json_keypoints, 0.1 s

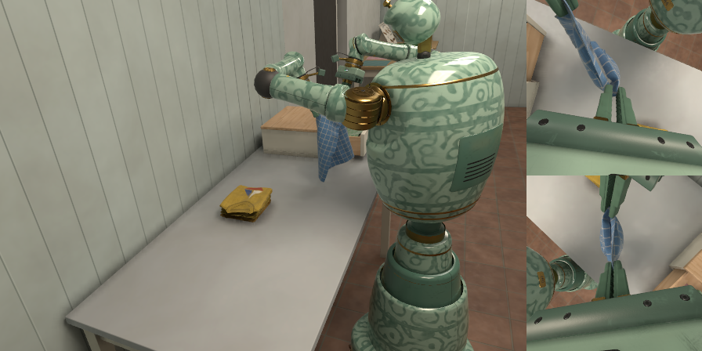R 450 -5 1130, -1 45 -89, 100 1 0, 2. L 461 110 1092, -34 -23 -91, -67 74 7, 9. Base. Camera -762 970 1558, 81 -40 -43, -48 -87 -9
{"right": {"points": [450.5, -59.1, 1237.2, 438.7, -5.2, 1130.1, 460.9, -5.1, 1130.0]}, "left": {"points": [502.5, 138.2, 1201.1, 451.7, 121.0, 1092.8, 470.8, 99.9, 1090.9]}, "base": [0.0, 0.0, 0.000]}

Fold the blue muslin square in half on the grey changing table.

{"right": {"points": [450.4, -56.6, 1249.7, 437.1, -8.1, 1140.0, 462.4, -7.9, 1139.9]}, "left": {"points": [500.8, 142.1, 1197.2, 451.2, 112.5, 1091.3, 469.9, 96.3, 1090.0]}}
